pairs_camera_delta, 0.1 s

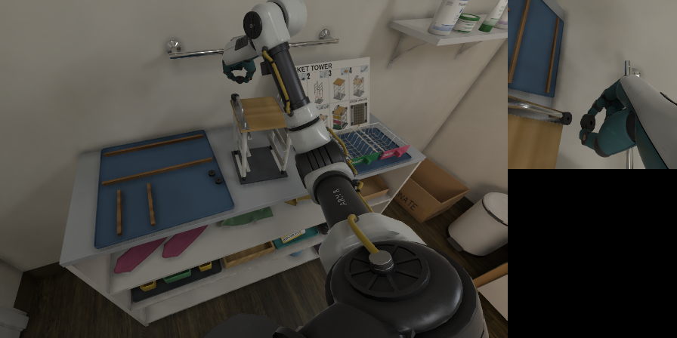R -40 -258 666, 2 25 97, -99 -14 6, 10, tips 15 30 124, 15 64 125, 7 45 63, -11 42 56, -22 42 51. Base. Head -43 43. Camera 627, 4 -70 -72

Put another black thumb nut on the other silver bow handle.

position x=+46 y=-15 z=+24 rotation rx=-0.5 ry=+6.2 rz=+6.8 grip=-10 thumb thumb_x=+1 thumb_y=+10 thumb_z=-3 index index_x=+1 index_y=-9 index_z=-3 middle middle_x=+0 middle_y=+0 middle_z=+0 ring ring_x=+0 ring_y=+0 ring_z=+0 little little_x=+1 little_y=+0 little_z=+0 | base forward=+0 left=+0 turn_left=+0.0 | head pan=+0.1 tilt=-0.1
